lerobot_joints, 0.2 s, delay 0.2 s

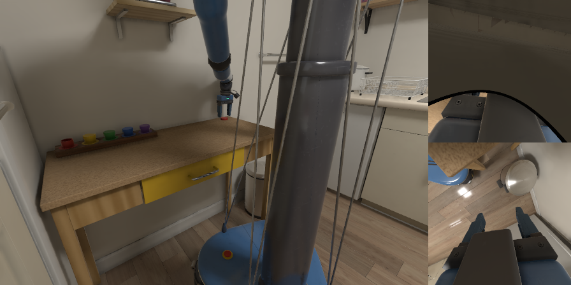R joints 22 -7 117 2 -104 -111, 382 -330 820, 10 0 -99, 99 -1 10, 70. L joints -27 45 34 -3 -77 45, 624 -45 793, 7 3 -100, 30 -95 0, 63. Torso joints 672. Base. Camera -542 400 1078, 89 -29 -36, -31 -95 -2
{"right_j1.pos": 22.3, "right_j2.pos": -7.4, "right_j3.pos": 116.8, "right_j4.pos": 2.4, "right_j5.pos": -104.1, "right_j6.pos": -111.2, "right_grip.pos": 74, "left_j1.pos": -26.8, "left_j2.pos": 45.5, "left_j3.pos": 34.4, "left_j4.pos": -3.4, "left_j5.pos": -76.8, "left_j6.pos": 45.1, "left_grip.pos": 68, "t1.pos": 672.1, "forward.pos": 0.0, "left.pos": 0.0, "turn_left.pos": 0.0}

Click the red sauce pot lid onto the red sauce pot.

{"right_j1.pos": 22.3, "right_j2.pos": -7.4, "right_j3.pos": 116.8, "right_j4.pos": 2.4, "right_j5.pos": -104.1, "right_j6.pos": -111.2, "right_grip.pos": 74, "left_j1.pos": -26.8, "left_j2.pos": 45.9, "left_j3.pos": 32.8, "left_j4.pos": -3.4, "left_j5.pos": -75.5, "left_j6.pos": 44.6, "left_grip.pos": 64, "t1.pos": 672.1, "forward.pos": 0.0, "left.pos": 0.0, "turn_left.pos": 0.0}
